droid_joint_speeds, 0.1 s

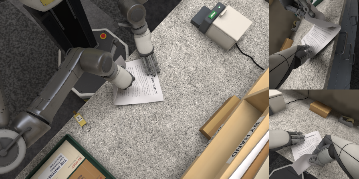R joints 62 52 -97 140 35 -70 114, 407 -67 100, -38 21 -90, 93 7 -37, 0, tips 17 43 135, 19 56 136, 7 49 68, -12 47 60. L joints 42 43 -97 131 2 -84 69, 396 97 10, 3 28 -96, -82 56 14, 40, tips 30 -105 101, 29 -155 104, 4 -166 110, -19 -157 105. Torso joints 850. Camera 623 -233 953, -15 17 -97, 75 66 -1

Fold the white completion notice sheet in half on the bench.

[0.00, 0.00, 0.00, 0.00, 0.00, 0.01, 0.00, 0.99, 0.000, 0.000, 0.000, 0.000, 0.000, 0.000, 0.000, 0.000, 0.000, 0.000, 0.000, 0.000, -0.01, -0.01, 0.00, -0.05, -0.01, 0.03, 0.00, 0.62, 0.000, 0.000, 0.000, 0.000, 0.000, 0.000, 0.000, 0.000, 0.000, 0.000, 0.000, 0.000, 0.000]
